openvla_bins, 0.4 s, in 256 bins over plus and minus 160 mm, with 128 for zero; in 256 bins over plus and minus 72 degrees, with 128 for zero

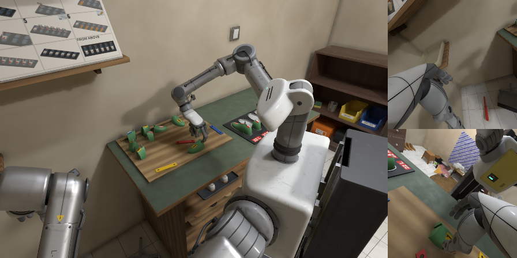R 22 38 1152, 3 83 56, 69 39 -61, 58, tips 13 14 134, 25 88 135, 7 88 135, -11 43 71. L -381 238 582, 3 83 56, 84 28 -46, 104, tips 9 10 133, 25 -112 135, 7 -113 135, -11 -113 131. Base. Camera 761, -3 -83 -56

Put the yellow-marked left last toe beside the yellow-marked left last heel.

129 127 129 128 128 128 142 128 128 128 128 128 128 128 128 128 128 128 128 128 128 128 128 128 128 255 128 128 128 128 128 128 128 128 128 128 128 128 128 128 128
